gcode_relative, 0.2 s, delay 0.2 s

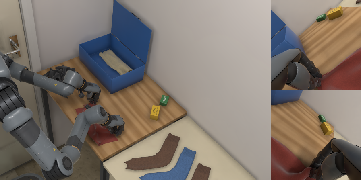R 538 -174 830, 0 -1 -100, 100 -1 0, 0, tips 16 36 124, 24 50 125, 6 51 126, -13 47 121. L 544 51 828, -1 -1 -100, -100 0 1, 0, tips 15 -40 124, 24 -52 125, 6 -50 124, -13 -47 121. Base. Camera -69 -1134 2242, 42 57 -70, 84 -54 7

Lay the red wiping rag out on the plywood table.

T1 G91 G1 X4.8 Y-0.9 Z-2.3
T2 G91 G1 X6.9 Y-1.3 Z-2.5 A0.0 B0.0 C0.0 S0.2
